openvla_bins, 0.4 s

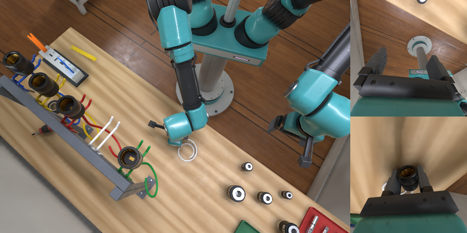R 4 90 833, -1 29 96, 16 -94 29, 39. L 360 54 621, 0 30 95, -91 -40 12, 94. Camera 842, 0 -30 -95

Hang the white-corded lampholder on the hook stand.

128 126 121 128 128 128 77 128 128 128 128 128 128 255
